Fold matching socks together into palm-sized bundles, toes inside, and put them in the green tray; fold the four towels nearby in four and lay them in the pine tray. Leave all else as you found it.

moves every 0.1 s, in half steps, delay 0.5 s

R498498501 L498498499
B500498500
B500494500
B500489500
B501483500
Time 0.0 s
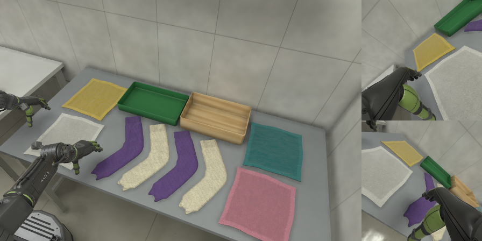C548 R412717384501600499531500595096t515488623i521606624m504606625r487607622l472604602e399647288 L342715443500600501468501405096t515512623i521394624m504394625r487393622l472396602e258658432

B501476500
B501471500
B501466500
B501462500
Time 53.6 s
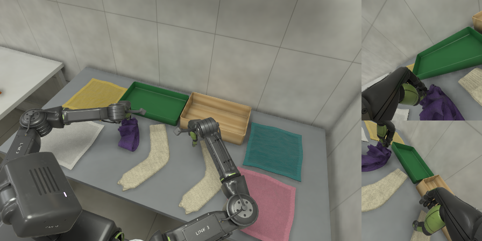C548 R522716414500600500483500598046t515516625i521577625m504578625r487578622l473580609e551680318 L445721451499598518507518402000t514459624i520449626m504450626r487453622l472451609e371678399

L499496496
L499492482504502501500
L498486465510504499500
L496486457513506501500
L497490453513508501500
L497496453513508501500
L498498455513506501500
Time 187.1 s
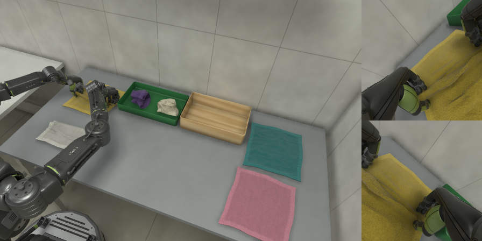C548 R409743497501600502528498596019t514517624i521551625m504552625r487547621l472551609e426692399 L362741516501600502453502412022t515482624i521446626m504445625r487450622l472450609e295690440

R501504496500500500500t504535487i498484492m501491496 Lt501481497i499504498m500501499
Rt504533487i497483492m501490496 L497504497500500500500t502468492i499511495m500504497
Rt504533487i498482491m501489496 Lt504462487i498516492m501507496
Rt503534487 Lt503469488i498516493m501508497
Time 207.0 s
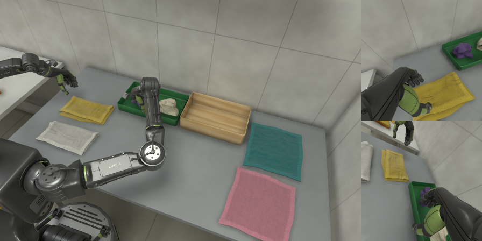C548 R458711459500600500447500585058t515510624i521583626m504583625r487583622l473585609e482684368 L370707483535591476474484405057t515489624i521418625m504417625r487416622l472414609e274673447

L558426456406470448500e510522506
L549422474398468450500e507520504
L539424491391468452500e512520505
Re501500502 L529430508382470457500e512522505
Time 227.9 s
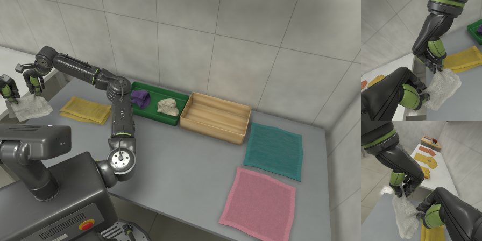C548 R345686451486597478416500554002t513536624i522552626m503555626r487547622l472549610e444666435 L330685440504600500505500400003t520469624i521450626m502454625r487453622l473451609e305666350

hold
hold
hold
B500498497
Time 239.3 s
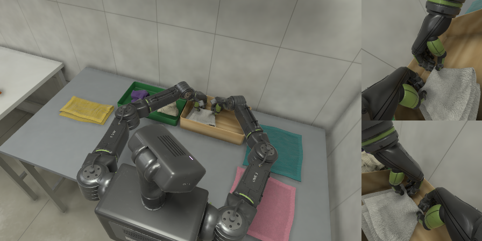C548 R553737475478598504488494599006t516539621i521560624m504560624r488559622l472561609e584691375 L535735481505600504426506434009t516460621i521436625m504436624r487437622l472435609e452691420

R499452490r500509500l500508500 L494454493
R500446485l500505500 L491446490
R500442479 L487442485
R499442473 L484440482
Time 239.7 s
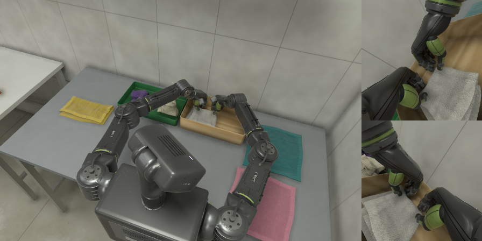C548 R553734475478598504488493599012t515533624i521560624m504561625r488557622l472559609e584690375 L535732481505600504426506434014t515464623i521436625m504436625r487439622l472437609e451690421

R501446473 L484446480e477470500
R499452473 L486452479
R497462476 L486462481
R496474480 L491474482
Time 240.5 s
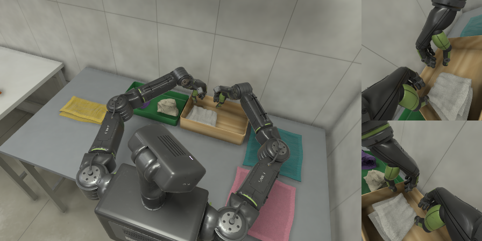C548 R554713469478598504488493599023t515528624i521566625m504566625r488567622l472569609e590680371 L531711476505600505426507434023t515472624i521434625m504434625r487434622l472431609e445679421

R508496491500492500500t500488500i500512500m500512500r500511500l501511500 L508498483500492500500t500512500i500488500m500488500r500489500l500488500
R518496482499486498500t500483500i500517500m500515500r500515500l500516500 L517498470498484499500t500517500i500483500m500485500r501485500l500483500
R525496478499482498500m500515500r500514500e510500493 L524496462497478497500m500485500r500486500
R526498476499478498500r500508500l500507500e510500493 L529498456497474497500r500492500
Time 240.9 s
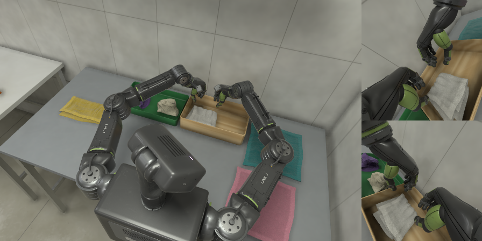C548 R553710466478598504488493599023t515528624i521566625m504566625r488567622l472569609e592679369 L530708474505600504425506434023t515472624i521434625m504434625r487434622l472431609e443678422

R530498473499474498500 L532498451495472497500
R531498470499472498500 L533498449495470497500
R531498470498472499500 L535496448497470497500r500499500
R531498470498472499500 L535498448497470497500
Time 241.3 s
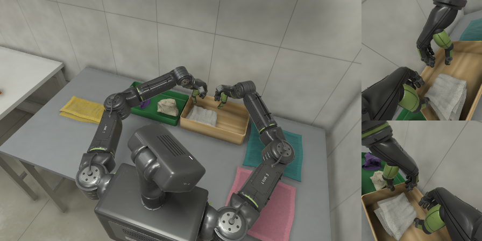C548 R555710465479598503483494598041t515519624i521575625m504575625r488576622l472578609e593679368 L532708471505600504430506429041t515481625i521424625m504425625r487425622l472422609e444677421

R529496471499472498500 L535498448496470495500
R527498471501472498500 L535498448496470495500e544486487
R525498470499474496500 L534496451496470495500
R525498470499476496500 L532496453496470495500
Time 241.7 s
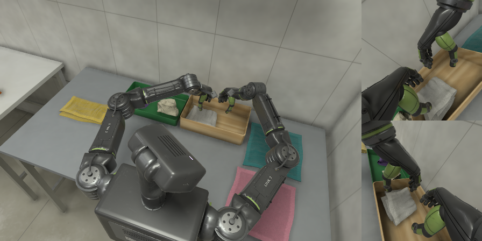C548 R562710459480598498465495593057t515511624i521583625m504583625r488583622l472585609e596680366 L539708461507600501446505416057t515489624i521417625m504417625r487417622l472415609e448675421

R521496473499476498500 L532498458499474496500
R520498476499478498500 L528498461499476496500
R516496477499480498500 L525498464499478496500
R515496479501482498500 L524496468499480496500
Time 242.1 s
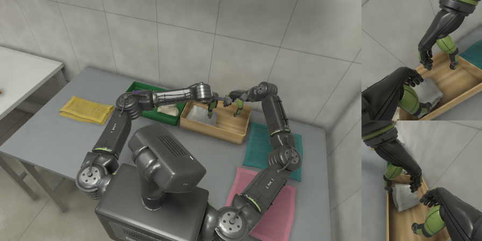C548 R569710453482598493446496584057t515511624i521583625m504583625r488584622l472585609e597681364 L547708450510599501467504406057t515489624i521417625m504417625r487417622l472415609e457673419

R513498482501484498500 L521496471499482496500
R512498482499486498500 L518498474499484498500e532486481
R508498483499488498500 L514498477499486498500e530482481
R506498486499490498500 L512496482499490498500e522484483
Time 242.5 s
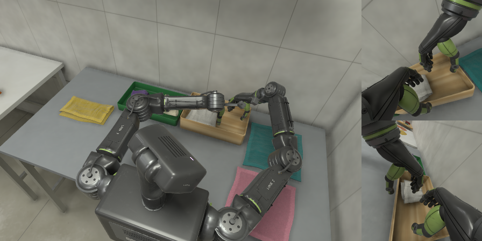C548 R574710447485598490431497573057t515511624i521583625m504583625r488584622l472585609e598682364 L555708441513599501487503401057t515489624i521417625m504417625r487417622l472415609e468671415

L505498488499494498500e514492490
L501498496
hold
R498496499
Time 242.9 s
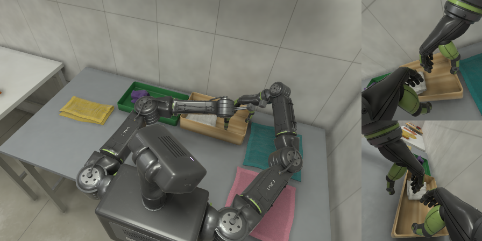C548 R578710443488599488423498563057t515511624i521583625m504583625r488584622l472585609e598681364 L560708434515599502501502400057t515489624i521417625m504417625r487417622l472415609e475670411

B500501501
B500508509
B500520525
B499534542
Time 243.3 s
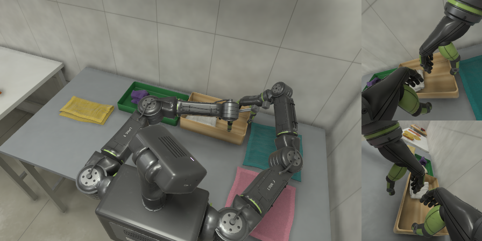C548 R579710441489599488420498560057t515511624i521583625m504583625r488584622l472585609e598681364 L562708432516599503506502400057t515489624i521417625m504417625r487417622l472415609e478668409

B498545554
B498553562
B498555565
B498551562
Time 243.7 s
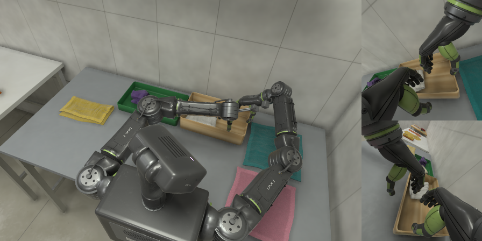C548 R578710442488599488419498559057t515511624i521583625m504583625r488584622l472585609e596681365 L561708433516599503507502400057t515489624i521417625m504417625r487417622l472415609e476668409

B498544554
B498533542
L505498496 B499520526
B500508511
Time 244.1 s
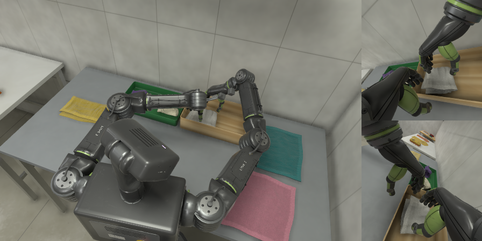C548 R538710460491599486411498546057t515511624i521583625m504583625r488584622l472585609e569681386 L523708448516599505523502403057t515489624i521417625m504417625r487417622l472415609e443668412

B505508511
B511517525
B516529543
B521539556
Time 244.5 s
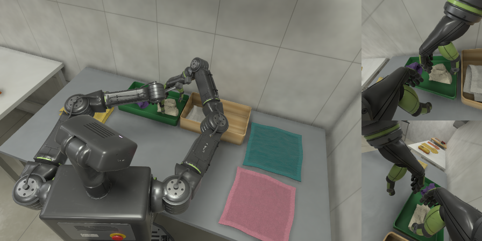C548 R494710471494599484405499531057t515511624i521583625m504583625r488584622l472585609e538681404 L481708457515599508538502408057t515489624i521417625m504417625r487417622l472415609e410668408

B524546564
B525548568
B524547567
B522542561
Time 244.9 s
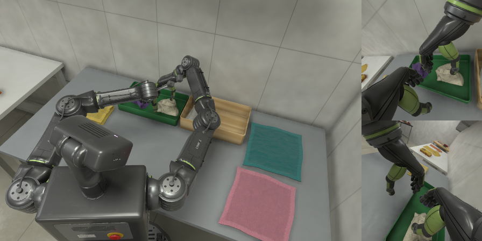C548 R485710475493599485403497526057t515511624i521583625m504583625r488584622l472585609e528681410 L472708459513599509543503410057t515489624i521417625m504417625r487417622l472415609e401668407

B518535552
B513526538
B508515522
hold
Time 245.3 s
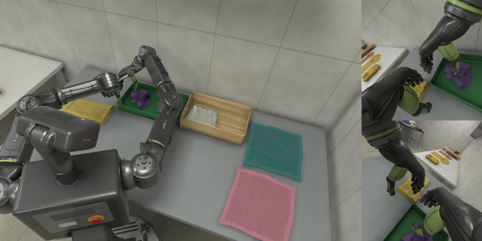C548 R432710489498599483400499507057t515511624i521583625m504583625r488584622l472585609e490681433 L422708471513599511559501419057t515489624i521417625m504417625r487417622l472415609e365668406

hold
hold
hold
hold
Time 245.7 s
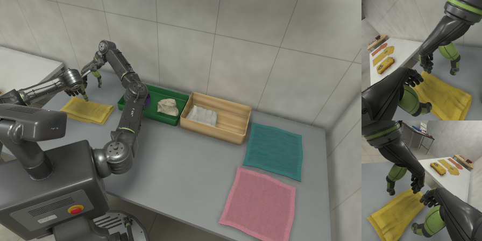C548 R390710491500599483400499491057t515511624i521583625m504583625r488584622l472585609e457681446 L383708473511599513571501430057t515489624i521417625m504417625r487417622l472415609e337668400

hold
hold
hold
R496518495 L497518497
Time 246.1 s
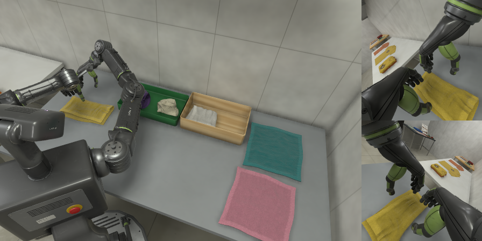C548 R389710491500599483401498490057t515511624i521583625m504583625r488584622l472585609e455681447 L382708472510599513572502431057t515489624i521417625m504417625r487417622l472415609e335668399

R490540494 L491538496
R486554496500498500500 L487554498
R487558498 L489558497
R490558494 L493558496500498500500
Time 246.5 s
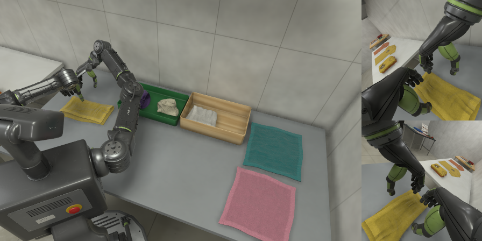C548 R387710491500599483401499490057t515511624i521583625m504583625r488584622l472585609e454681447 L381708473510599513572502431057t515489624i521417625m504417625r487417622l472415609e335668399

R495556495 L495556495
R497550497 L497552497
R497546497 L497548497
R496542495 L499542496e501538502
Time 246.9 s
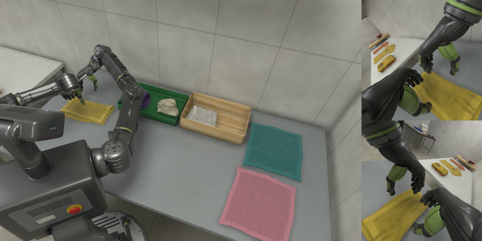C548 R386717491500599483401498489057t515511624i521583625m504583625r488584622l472585609e454685447 L380715473510599513572502431057t515489624i521417625m504417625r487417622l472415609e333672399

R499538496 L499536498
R499530498 L499530498
R499526496e496506501 L499526498
R499520496 L499520496
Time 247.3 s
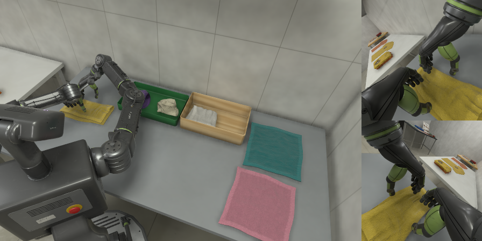C548 R385730491500599483401498489057t515511624i521583625m504583625r488584622l472585609e454692446 L378728473510599513573502431057t515489624i521417625m504417625r487417622l472415609e332679400

R499514498 L499516496e504522501
hold
L499502498
hold
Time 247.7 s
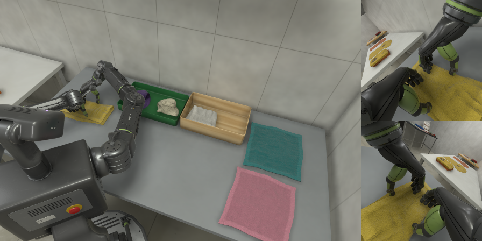C548 R384739491500599483401498489057t515511624i521583625m504583625r488584622l472585609e454697446 L378737473510599513573502431057t515489624i521417625m504417625r487417622l472415609e332686400

Rt499500501m500500501
R499500498500498500500t500506500i500495500m500496500r500495500l500496500 Lt499495500i500506501m500505501r500505500l500506500
hold
Rt500505500i500495500m500495500r500495500l500496500 Lt500495500r500505500l500506500
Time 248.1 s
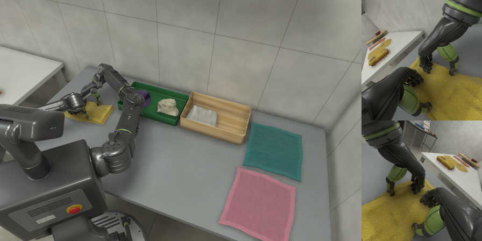C548 R384742490500599483401498489057t515511624i521583625m504583625r488583622l472585609e454697446 L378740473510599513573502431057t515489624i521417625m504417625r487417622l472415609e332689400

Rt499504500i500495500m500495500r500495500l500497500 Lt500496500i500505500m500505500r500505500l500506500
Rt499504500i500495500r500495500l500496500 Lt500496500i500506500m500505500r500505500l500506500
Ri500495500m500495500r500495500 Lt500496500i500507500m500506500r500505500l500506500
Rt500504500i500495500m500495500r500495500l500496500 Lt500496500i500507500m500505500r500505500l501506500
Rt500504500i500495500r500495500l500496500 Lt500496500i500507500m500506500r500505500l501506500
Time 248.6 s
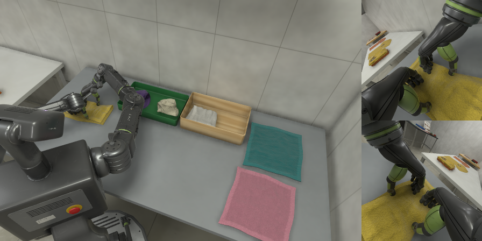C548 R384743491500599483401498488051t515514624i521579625m504580625r488580622l472582610e453697446 L378740473510599514573502431052t515487624i521421626m504420625r487420622l472419609e332689400

Rt500504500i500495500m499495500r500494500l500496500 Lt500495500i500508500m500506500r500506500l500505500
Rt500505500i500495500m499495500r500494500l500496500 Lt500495500i500508499m499506500r500506500l500505500
Rt500505500i500495500r500494500l500496500 Lt500495500i500508499m499506500r500506500l500505500
Rt500505500i500495500m500495500r500494500l500495500 Lt500495500i500508500m499506500r500506500l500505500
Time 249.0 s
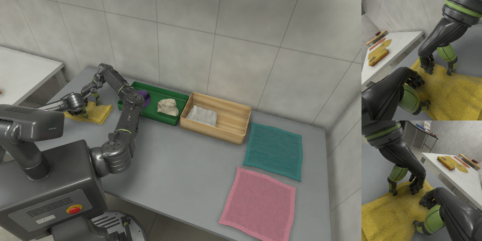C548 R384743490500599483401498488043t515517624i521574625m505576625r488576622l472578610e453697446 L378740473510599514573502431043t515483624i521427626m504424626r487424622l472426609e332689400

Rt500505500i500495500m500495500r500494499l500495500 Lt500494500i500506500m500506500r500506500l500505500
Rt499505500i500495500m500495500r500494499l500494500 Lt500494500i500506500m500506500r500506500l500504500
Rt499506500i500495500m500495500r500494500l500494500 Lt500494499i500508499m500506499r500506499l500505500
Rt499506500i500494500m500495500l501494500 Lt499494499m500506499r500506499l500505500
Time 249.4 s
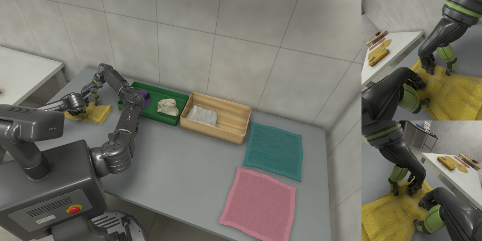C548 R384743490500599483401498488034t515520625i521568625m504571625r488570622l472573610e453697446 L378740473510599514573502431032t515479625i521435626m505430626r488430622l472433609e332689400

Rt500507500i500494500m500494500r500495500l501494500 Lt499494500i500507499m500506500r500506500l500505500
R501502498t500507500i500494500m500494500r500494500l500494500 Li500507499m500505500r500505500l500505500
Rt500508499i500493499m500494499r500494500l500494500 Lt500494500i500507498m500506500r500505500l500505500
Rt500509499i500492499m500493499r500494500l500494500 Lt499496499m500507499r500506500l500505500
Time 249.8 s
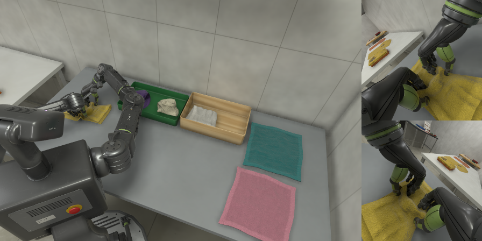C548 R384742490500599483401498488025t516525625i521562626m504567625r488563622l472567610e453697446 L378740473510599514573502431020t516473625i521442626m504435626r488436622l472439609e332689400

Rt500509499i500492499m500493499r500494499l500494500 Li500503499m500507499r500506500l501505500
Rt500504499i500492498r500494499l500494500 Lm500507499r500506500
Rt500511497i499492497m500496498r500495499 Lm500507499r500506499
Rt502525492i498487495m500493497r500496500l501497499 Lt500488497i499506498m500503498
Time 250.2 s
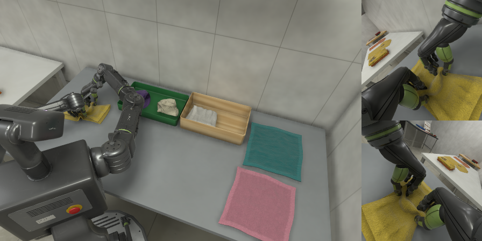C548 R384742490500599483401498488015t515530625i521557626m504562626r488558622l473560610e453697446 L378740473510599514573502431012t516471625i521447626m504441626r487443622l472445609e332689400

Rt503537484i497482492m500490495 Lt501474492i498513495m500506496
R502502499t504539482i498480491m500489495 Lt503463485i497519491m500509494
Lt503461483i497521490
Rt503537482i496479490
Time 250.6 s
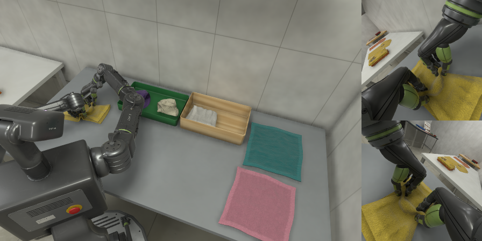C548 R384742490500599483401498488009t515532626i522552626m504558626r488551622l472552610e453697446 L378740473510599514573502431009t516472625i522450626m504445626r487449622l472451609e332689400

Lt503463483
Rt504537482 Lt503463483m502510495
hold
hold
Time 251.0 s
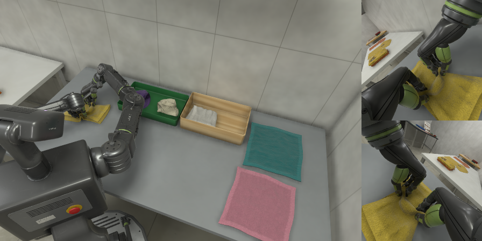C548 R384742490500599483401498488003t516535625i522551626m504556625r488548622l473549609e454697446 L378740473510599514573502431006t516469625i521449626m504447625r487452622l473451609e332689400

hold
hold
hold
hold
hold
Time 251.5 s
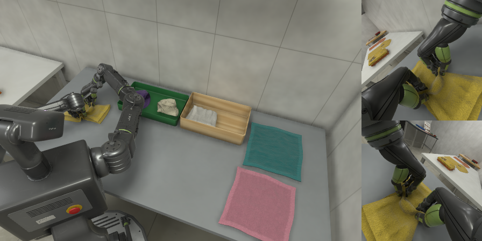C548 R384742490500599483401498488003t516536625i522551626m503556625r488548622l473549609e453697446 L378740473510599514573502431005t517468625i522449626m505448625r487452622l473451609e332689400

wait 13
R502492499 L499494496
R502482499 L499482496
R502470499 L499470496499500498500
R499460498501500498500m501490496 L499462496
R499458496 L497458497
R499458496499500498500 L497458497t503463483
R499458498t503537482 L499460498499500498500
R499462496i496478489 L499462498
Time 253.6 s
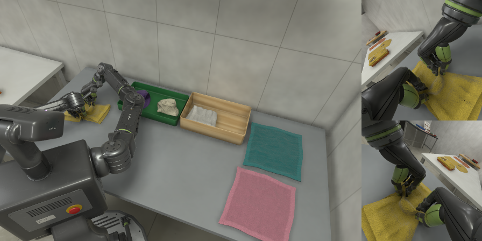C548 R384741490500599483401498488002t517536625i523551626m503555625r488547622l473549609e454697446 L378739473510599513573502431005t517468625i522449626m505448625r487453622l473451609e332688400

R499464496 L498466499
R501470496 L499470498
R499482496 L499480498
hold
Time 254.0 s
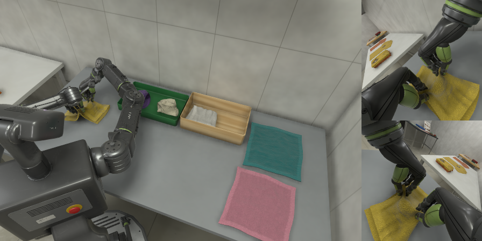C548 R384733490501599483401499488002t516536625i523551626m503554625r488547622l473549609e453693446 L378731473511599513573501431005t517468625i522449626m505448625r487453622l473451609e331685400

R499496498499500498500
hold
R499498496
hold
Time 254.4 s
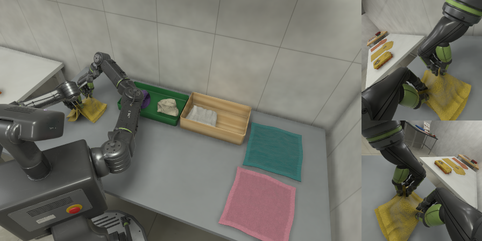C548 R384726490501599483401499488002t516537625i522552626m503554625r488547622l473549609e453689447 L378724473512598513573500431005t517468625i522449626m505448625r487453622l473451609e331681400

hold
L499498496
R499494496 L499496496
R499482496 L499482496
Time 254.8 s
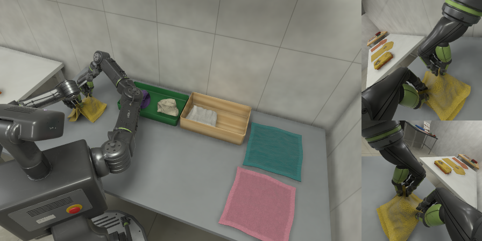C548 R384725490502598483401500488002t516537625i522552626m503554625r488547622l473549609e452689447 L378723473512598513573500431005t517468625i522449626m505448625r487453622l473451609e332681400

R499464498 L499464498
R499448496 L499448496e503462497
R498440494 L499440496e505444495
R499436490 L496436493e502448493
R496438487500504500500 L492438488498504499500e495454491
R488458472499516498500 L479458477498516499500e464468483
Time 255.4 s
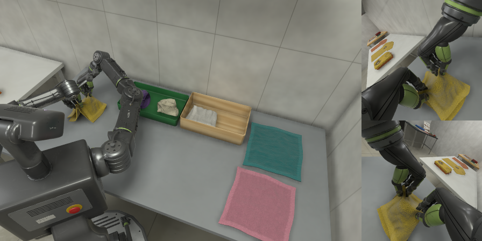C548 R384724490502598482401500488002t516537625i522552626m503554625r488547622l473549609e452688447 L378722473512598513573500431005t517468625i522449626m505448625r487453622l473451609e331680400

R482480457497524497500e539496499 L463478465496528501500
R477488448495528497500 L454486457496534501500
R474486447495530497500 L457486458496534499500
R477488448495532497500 L459488460494534502500
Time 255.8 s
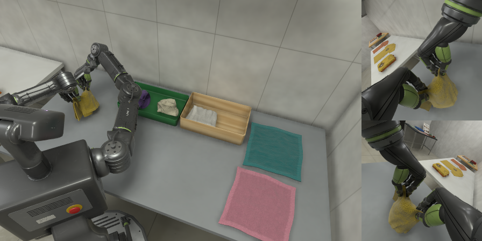C548 R384712490502598483401500488002t516537625i522552626m503554625r488547622l473549609e451682447 L378710472511598513573501431005t517468625i522449626m505448625r487453622l473451609e332671399

R478488450495532497500 L460488462494534502500
R477488448494530500500 L460486462496534501500
R476488446494530500500 L459486460496534501500
R477486448495530497500 L460486462496534501500
